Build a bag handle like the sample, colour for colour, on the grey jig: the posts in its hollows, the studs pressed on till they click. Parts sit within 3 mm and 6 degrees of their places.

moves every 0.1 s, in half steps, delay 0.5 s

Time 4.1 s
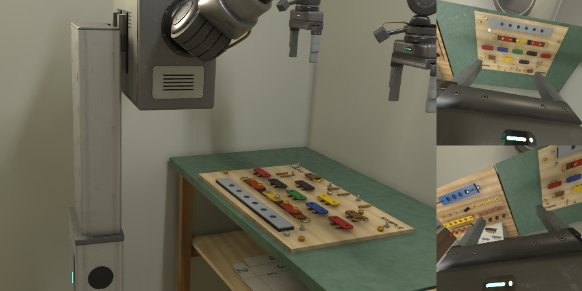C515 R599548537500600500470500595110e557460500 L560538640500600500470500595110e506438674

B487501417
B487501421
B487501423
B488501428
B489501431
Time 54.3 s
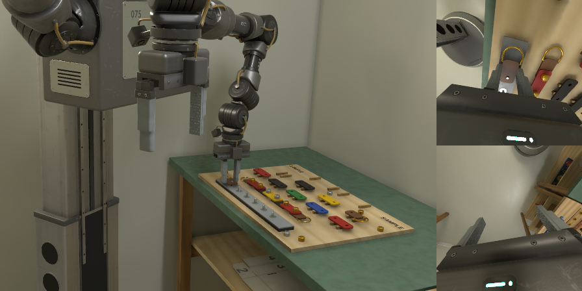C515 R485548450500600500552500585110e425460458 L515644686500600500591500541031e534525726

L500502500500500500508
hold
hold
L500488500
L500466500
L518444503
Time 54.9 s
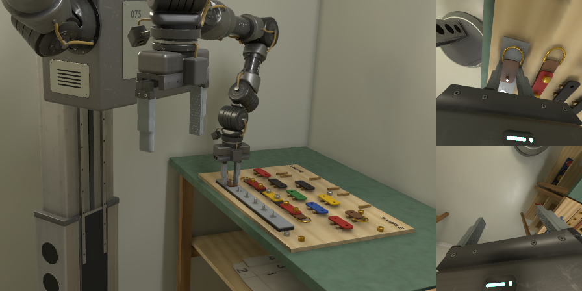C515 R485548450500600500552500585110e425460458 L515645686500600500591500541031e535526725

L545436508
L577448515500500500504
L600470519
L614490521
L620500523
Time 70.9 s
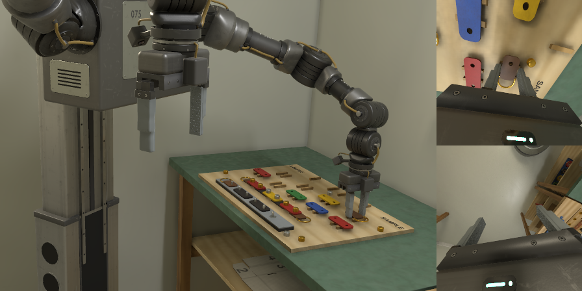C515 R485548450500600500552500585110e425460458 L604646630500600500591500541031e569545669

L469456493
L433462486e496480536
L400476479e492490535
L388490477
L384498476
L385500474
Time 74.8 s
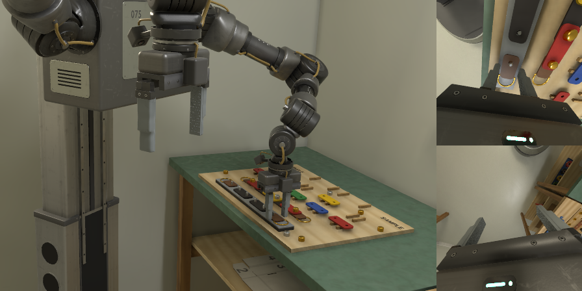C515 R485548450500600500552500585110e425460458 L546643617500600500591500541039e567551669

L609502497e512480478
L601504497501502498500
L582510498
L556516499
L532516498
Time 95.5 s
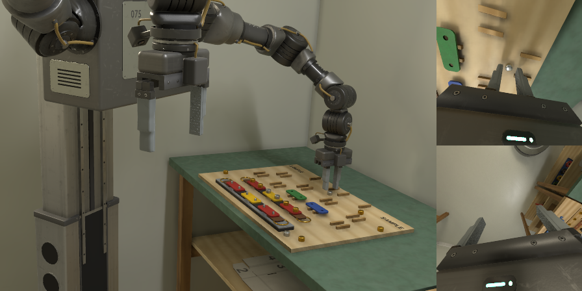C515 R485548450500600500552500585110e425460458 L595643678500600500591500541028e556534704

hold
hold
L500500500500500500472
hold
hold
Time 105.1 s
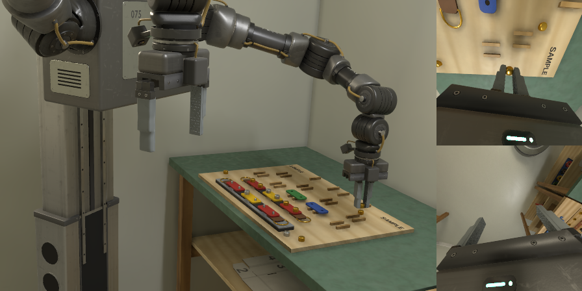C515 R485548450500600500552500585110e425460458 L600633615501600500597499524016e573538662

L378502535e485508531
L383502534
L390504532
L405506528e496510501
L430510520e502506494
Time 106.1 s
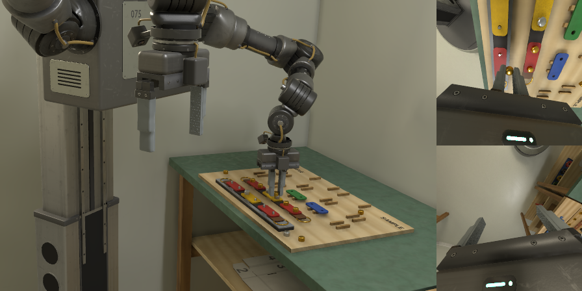C515 R485548450500600500552500585110e425460458 L544633631500600500597500524016e565543684

L500516500
L500532500
L500536500
L502528501
L500522500
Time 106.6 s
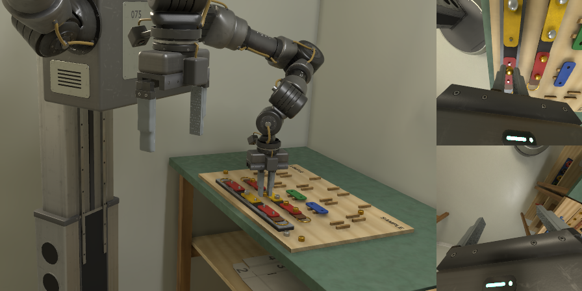C515 R485548450500600500552500585110e425460458 L538635633500600500597500524016e565544683

L500516500
L500510500
hold
L500500500
hold
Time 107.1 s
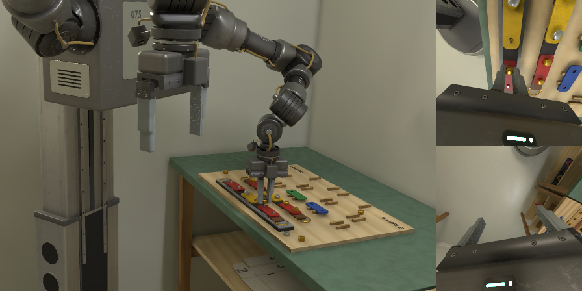C515 R485548450500600500552500585110e425460458 L539641633500600500597500524016e564547683

hold
L500500500500500500510
L500500500500500500508
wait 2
L500488500
L500468500
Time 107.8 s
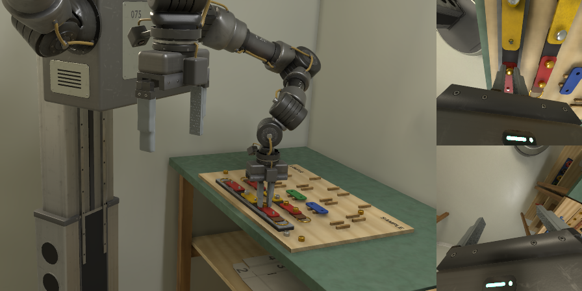C515 R485548450500600500552500585110e425460458 L539643633500600500597500524016e563548683

L510454480500502500500
L525456449500506500500e530474444
L537468419500510500504e538476415
L546484403500512500500e538472399
L547494397500512500500e533474397
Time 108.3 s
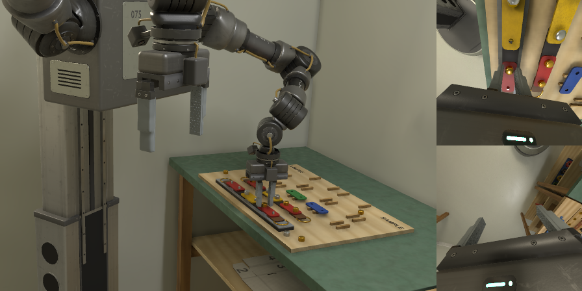C515 R485548450500600500552500585110e425460458 L539641632500600500597500524024e564548683

L549498397500512500500e523480401
L548500401500510500500
L546504401500510500500
L541516410500510500500
L535532425500510500500
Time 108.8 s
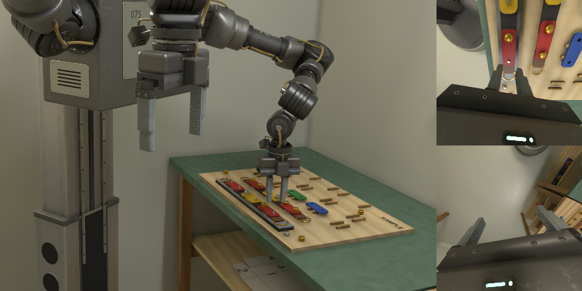C515 R485548450500600500552500585110e425460458 L546634617500600500598500518028e570542670

L524544451
L511546476
L504534495499500498500
hold
hold
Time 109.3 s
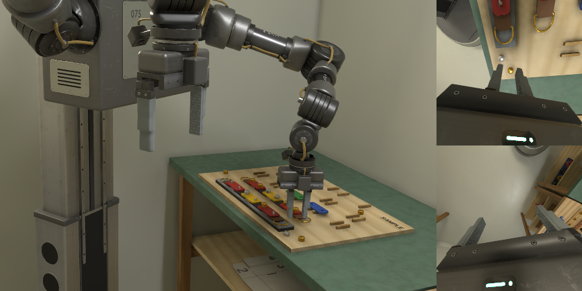C515 R485548450500600500552500585110e425460458 L557636593499600500600501509028e574540647

hold
L500500500
L500502500
L500512500
L499522502
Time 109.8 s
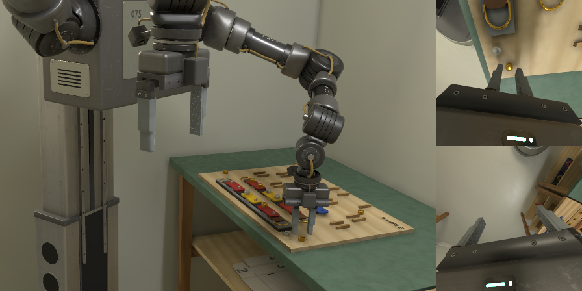C515 R485548450500600500552500585110e425460458 L560643589500600500600500507028e572545640

L499524502
L499518502
L501510498
hold
L500500500
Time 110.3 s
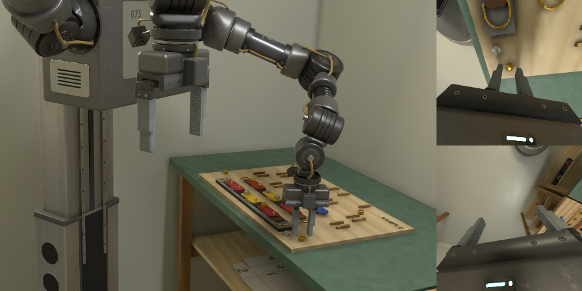C515 R485548450500600500552500585110e425460458 L560645589500600500600500507028e572546641

L499500502500500500472
hold
L500500500
hold
L500496500
L500480500
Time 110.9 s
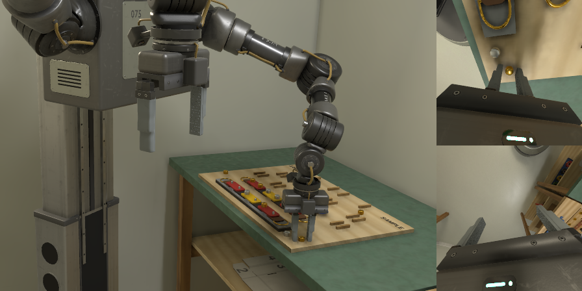C515 R485548450500600500552500585110e425460458 L560648589500600500600500507028e571548640

L499458502e512470503
L495436511e517456515
L486426527e517452528
L473442553
L462466579
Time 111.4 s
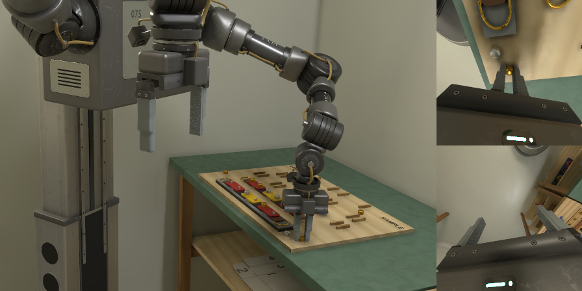C515 R485548450500600500552500585110e425460458 L560648589500600500600500507016e571548640

L456488594
L453496597
L457502590
L460506578
L471508559
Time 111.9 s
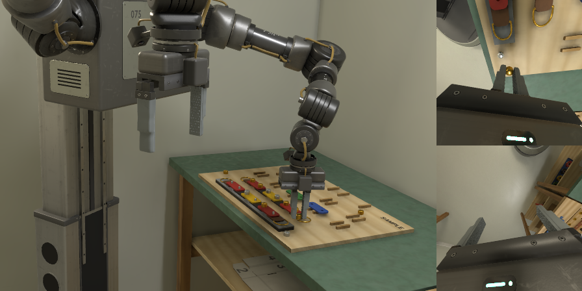C515 R485548450500600500552500585110e425460458 L556634595500600500600500507016e574540646

L479510538
L491508518
L496504507
hold
hold
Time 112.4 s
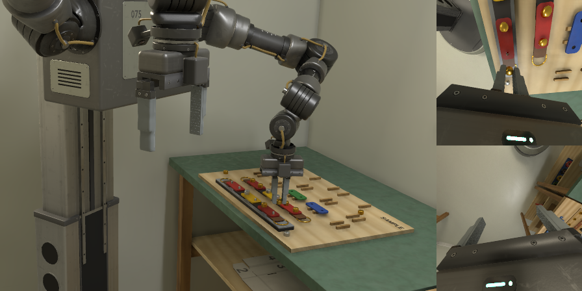C515 R485548450500600500552500585110e425460458 L546633617500600500600500507016e572540665

hold
L500518500e499504496
L501534498
L500536500
L500528500
L500520500
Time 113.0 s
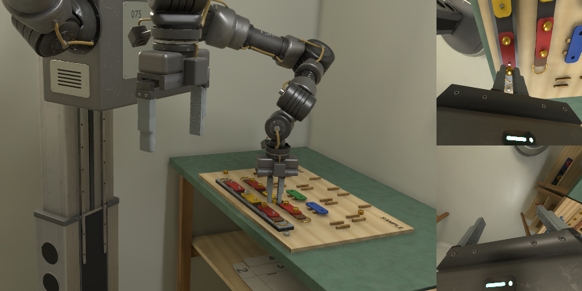C515 R485548450500600500552500585110e425460458 L544635620500600500600500507016e571541669

L500516500
hold
hold
hold
L500502500
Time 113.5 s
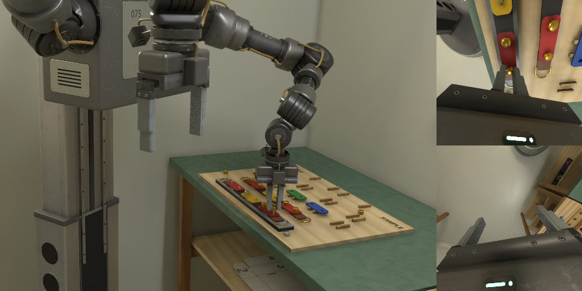C515 R485548450500600500552500585110e425460458 L544641620500600500600500507016e570544669

L500502500500500500510
L500500500500500500508
hold
hold
hold
hold
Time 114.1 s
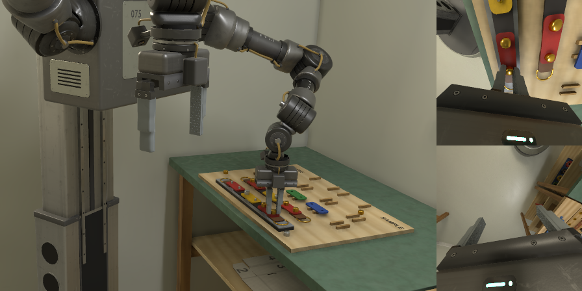C515 R485548450500600500552500585110e425460458 L544643620500600500600500507016e569546669

L500490500
L500472500
L505458481
L514458448
L523470417500500500504
L527488402
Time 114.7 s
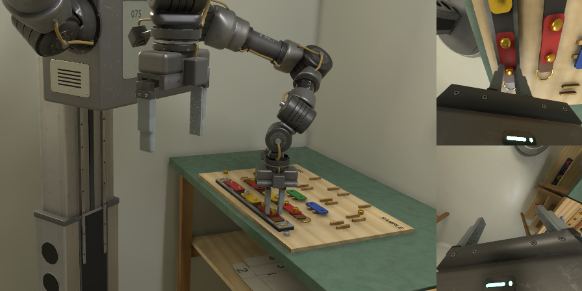C515 R485548450500600500552500585110e425460458 L544643620500600500600500507024e569546669

L526508406
L521528423
L514538450
L506540477e494520476
L504530495
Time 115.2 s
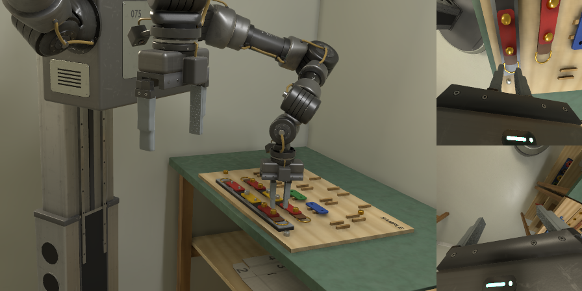C515 R485548451500600500552500585110e425460458 L547635610500600500600500507027e572542661

hold
L499504502
hold
hold
L499514502
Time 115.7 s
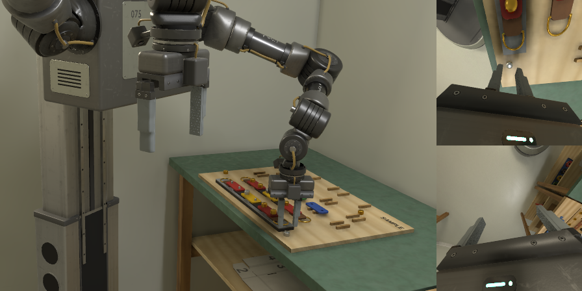C515 R485548450500600500552500585110e425460458 L551642596500600500600500507028e572545646

L498526501
L498528501
L500518500
L500510500
hold
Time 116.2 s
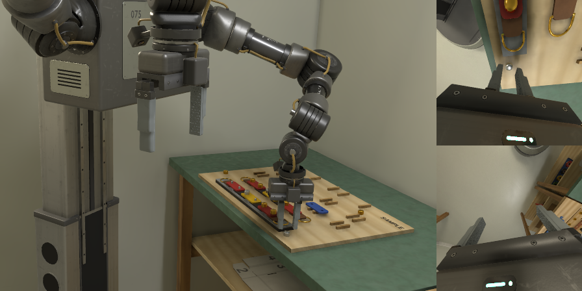C515 R485548450500600500552500585110e425460458 L551643596500600500600500507028e572546646

hold
L500498500500500500472
hold
hold
hold
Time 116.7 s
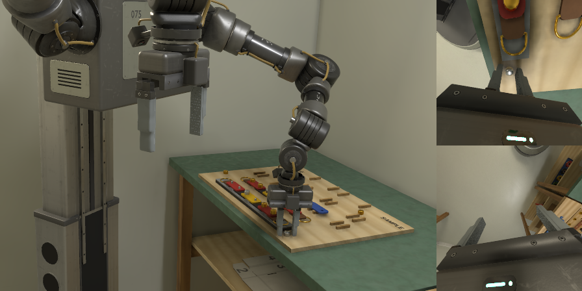C515 R485548450500600500552500585110e425460458 L551648596500600500600500507028e571550646

L500496500
L500478500
L499454502
L493434519
L485426539
L475444570
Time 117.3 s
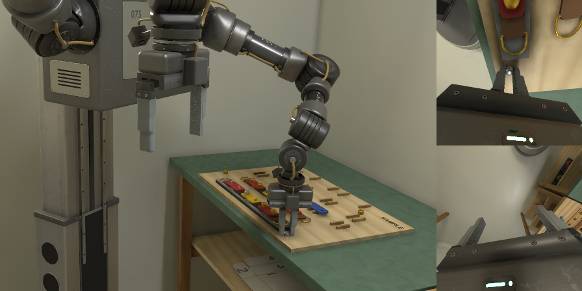C515 R485548450500600500552500585110e425460458 L551648596500600500600500507016e571550646

L468470595e501478579
L461492610e491490591
L461498612
L461502610
L461502610
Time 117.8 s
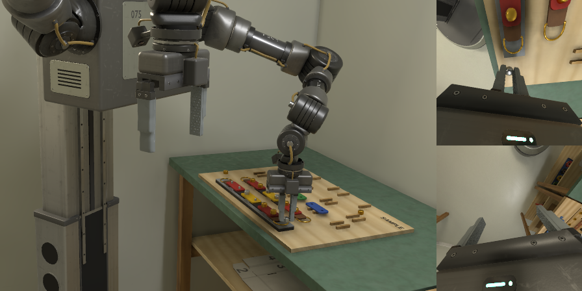C515 R485548450500600500552500585110e425460458 L550637599500600500600500507016e573543649

L463502604
L466502594
L474508572
L482510549
L491508525
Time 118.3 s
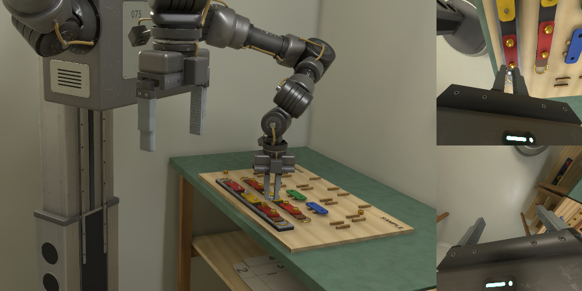C515 R485548450500600500552500585110e425460458 L541633624500600500600500507016e570540672

hold
hold
hold
hold
L499518502
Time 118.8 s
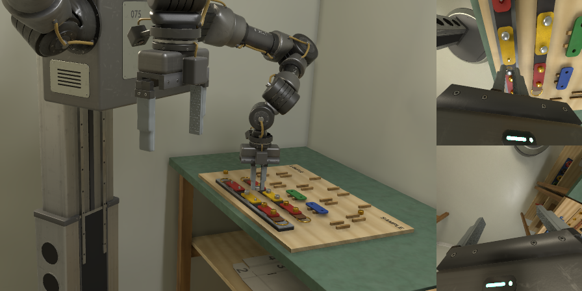C515 R485548451500600500552500585110e425460458 L533634644500600500600500507016e562539693

L500534500
L500538500
L501528498
L500520500
L500516500
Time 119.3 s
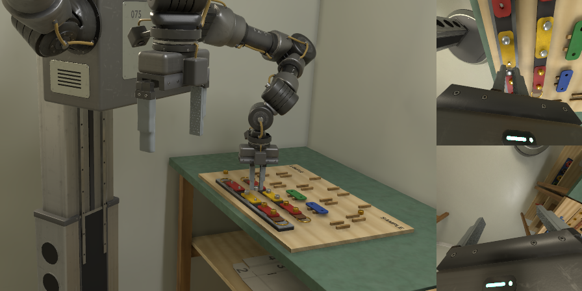C515 R485548450500600500552500585110e425460458 L533634645500600500600500507016e561539694

hold
hold
hold
hold
L500502500500500500510
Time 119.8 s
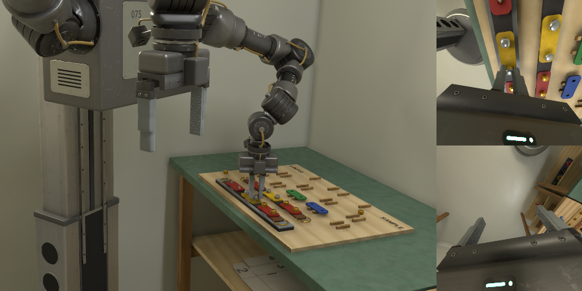C515 R485548450500600500552500585110e425460458 L533642645500600500600500507016e559543694

L500502500500500500508
hold
hold
L500486500
L502464501e511474499
L527452499
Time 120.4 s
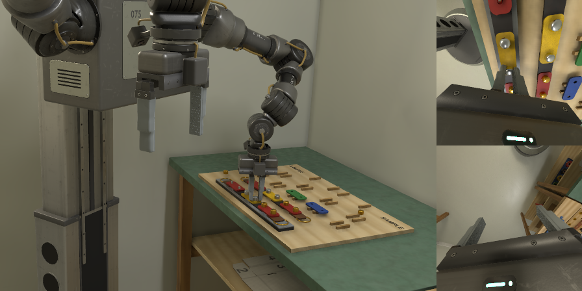C515 R485548450500600500552500585110e425460458 L533642645500600500600500507016e559544694

L566456495
L600472492500500500504
L617486491
L621496492
L621498490
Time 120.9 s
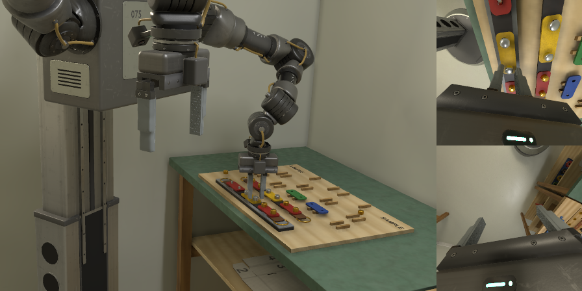C515 R485548450500600500552500585110e425460458 L533640645500600500600500507024e560542694

L619500491
L619500489e521486468
L619500491e523490463
L621498492
L619500491
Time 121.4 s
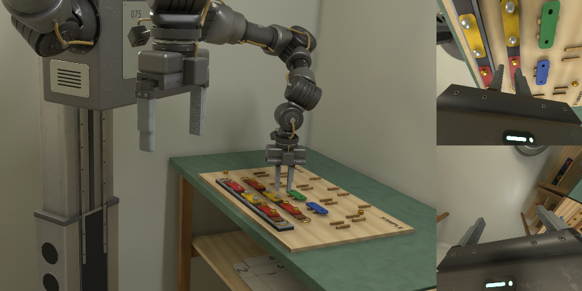C515 R485548450500600500552500585110e425460458 L556634643500600500600500507024e561533696

L621502492
L610514491
L595530493
L566544495
L534548497
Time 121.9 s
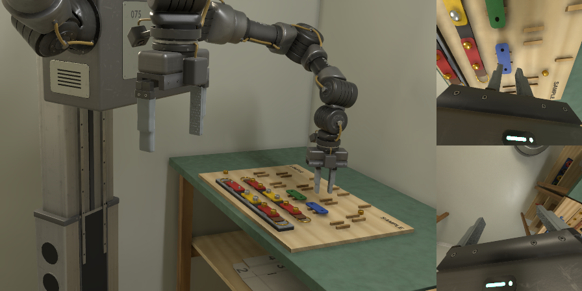C515 R485548450500600500552500585110e425460458 L585634641500600500600500507028e566531689

L508538500
L499520502
hold
hold
hold
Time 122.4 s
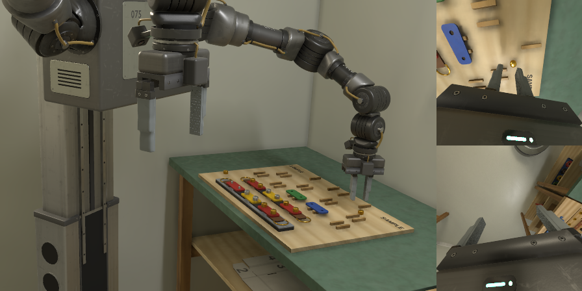C515 R485548450500600500552500585110e425460458 L609638640499600500600501507028e571535673

L500514500
L499524502
L499526502
L501516502
L500510500
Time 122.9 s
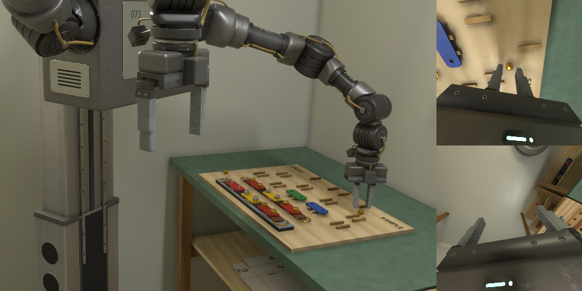C515 R485548450500600500552500585110e425460458 L611643640500600500600500507028e571538670

hold
hold
L498498499500500500472
hold
hold
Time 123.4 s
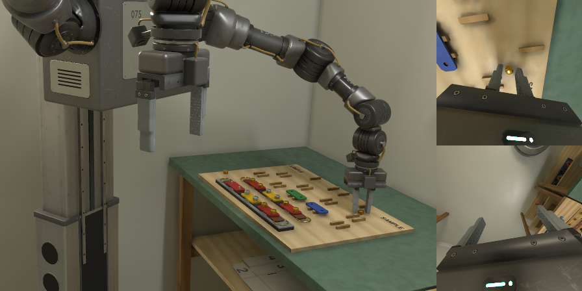C515 R485548450500600500552500585110e425460458 L611648640500600500600500507028e571541669

hold
hold
hold
L500496500
L500474500
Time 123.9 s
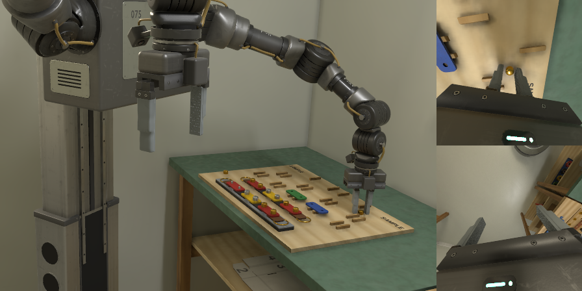C515 R485548450500600500552500585110e425460458 L611648640500600500600500507018e571541668

L498450501e504462522
L476430510
L452428518
L419448530
L397472536
L383492542
L381498542
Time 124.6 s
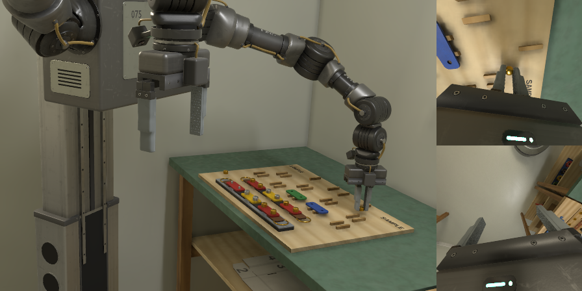C515 R485548450500600500552500585110e425460458 L611644640500600500600500507016e571538671

L381500540e463488567
L381500540
L382500538
L381500540
L381502542
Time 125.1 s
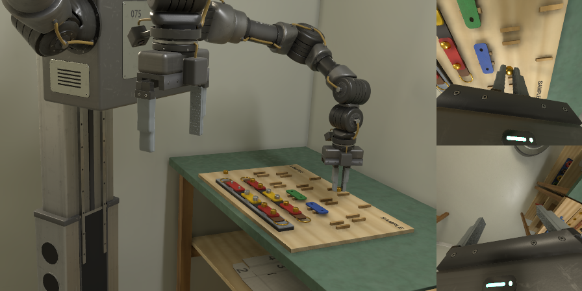C515 R485548450500600500552500585110e425460458 L591633646501600500600499507016e565530691

L383500542
L383500540
L384500538
L388502538
L397504536
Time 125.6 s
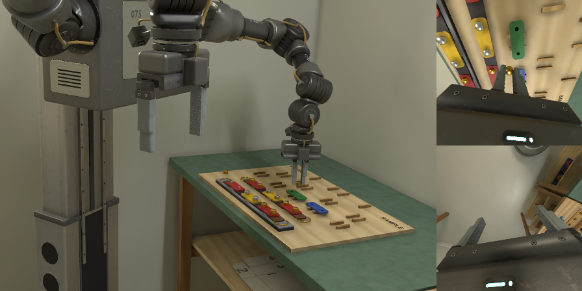C515 R485548450500600500552500585110e425460458 L562633656501600500600499507016e555529706

L420506528
L445510520
L475508510
L491504504
hold
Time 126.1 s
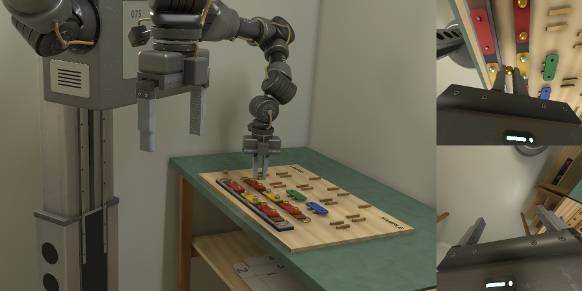C515 R485548450500600500552500585110e425460458 L534633666500600500600500507016e545528717

hold
hold
L501518498
L501534498
L501538498
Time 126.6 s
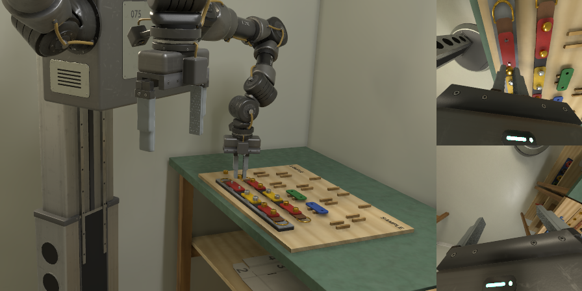C515 R485548450500600500552500585110e425460458 L522634670500600500600500507016e541528720

L500528500
L500520500e508508492
L500516500
hold
hold
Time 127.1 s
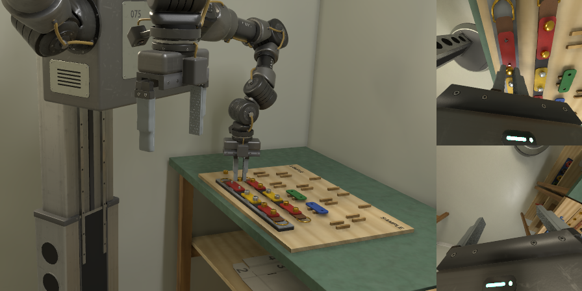C515 R484548450500600500552500585110e425460458 L522638670500600500600500507016e542530719

hold
L500502500500500500510
L500502500500500500508
hold
hold
